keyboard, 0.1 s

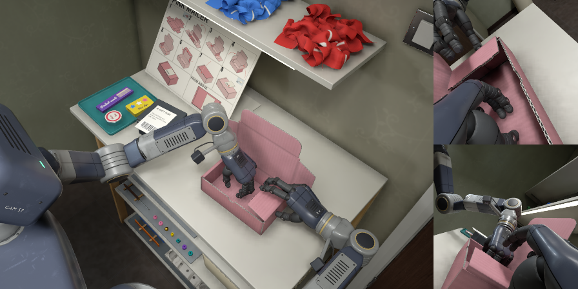R 181 833 532, -57 62 54, -46 -79 42, 76, tips 15 1 124, 23 91 125, 6 92 125, -10 40 66, -21 39 60. L 90 905 616, -8 99 7, -80 -11 59, 26, tips 16 -26 125, 24 -68 125, 7 -67 126, -10 -40 66, -21 -39 59. Base. Camera 925, 3 76 65, 100 -4 0

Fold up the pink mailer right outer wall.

R> x15 thumb 0 -1 1 index 0 -4 0 middle 0 -3 0 L> z6
